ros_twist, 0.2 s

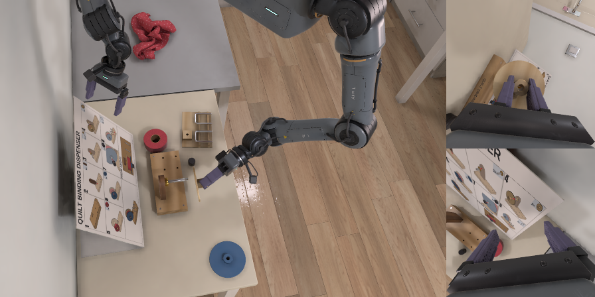R 428 -260 232, 42 -2 -91, 19 -98 11, 94. L 382 121 109, 95 -21 -25, 28 16 94, 29. Base. Camera 836 432 1299, -43 -25 -87, -63 77 9

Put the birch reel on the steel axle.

right_twist: {linear: {x: 0.000, y: 0.000, z: 0.000}, angular: {x: 0.00, y: 0.00, z: 0.00}}
right_gripper: {position: 0.094}
left_twist: {linear: {x: -0.020, y: -0.074, z: -0.002}, angular: {x: -0.43, y: -0.13, z: 0.04}}
left_gripper: {position: 0.000}
cmd_vel: {linear: {x: 0.000, y: 0.000}, angular: {z: 0.00}}
